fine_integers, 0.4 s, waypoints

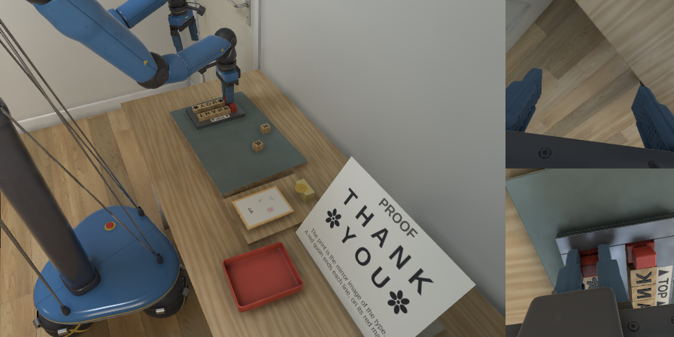R 592 -115 47, 0 0 -100, -29 -96 0, 19. L 610 143 160, 9 -4 -99, -93 -35 -7, 94. Camera -131 -1029 817, 49 52 -70, 73 -68 0
59227,-11526,4727,-31058,4600,5,1864,60987,14290,16027,-25659,17742,-1546,9400

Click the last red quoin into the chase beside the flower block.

59248,-11529,3191,-31053,4599,33,0,61168,14275,15884,-25679,17739,-1512,9400
